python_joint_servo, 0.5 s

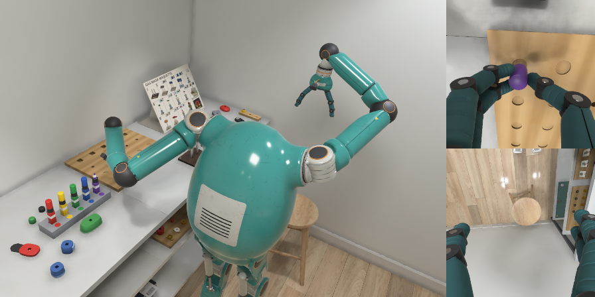R joints 115 51 -52 99 119 -115 -6, 361 -89 1233, 0 0 -100, 0 100 0, 126, tips 0 -75 146, 12 74 147, -12 74 147. L joints -50 24 68 115 -113 101 43, -93 602 852, 0 -1 -100, -2 100 -1, 13, tips 0 15 145, 12 -16 146, -12 -14 147. Torso joints 475. Base. Camera -1047 -434 1896, 74 39 -55, 52 -85 9
right.servo_j([2.011, 0.895, -0.900, 1.727, 2.072, -2.014, -0.100])
right.gripper.move(0.126)
right.move_thumb(0.000, -0.075, 0.146)
right.move_index(0.012, 0.074, 0.147)
right.move_middle(-0.012, 0.074, 0.147)
left.servo_j([-0.881, 0.414, 1.189, 1.999, -1.968, 1.757, 0.748])
left.gripper.move(0.013)
left.move_thumb(0.000, 0.015, 0.145)
left.move_index(0.012, -0.016, 0.146)
left.move_middle(-0.012, -0.014, 0.147)
torso.move(0.475)
base.move(0.000, 0.000, 0.000)

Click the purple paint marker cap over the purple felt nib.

right.servo_j([2.018, 0.896, -0.897, 1.728, 2.075, -2.016, -0.096])
left.servo_j([-1.036, 0.412, 1.408, 1.938, -1.757, 1.871, 0.615])
left.gripper.move(0.000)
left.move_thumb(0.000, -0.006, 0.135)
left.move_index(0.012, 0.001, 0.139)
left.move_middle(-0.012, 0.003, 0.139)
torso.move(0.474)
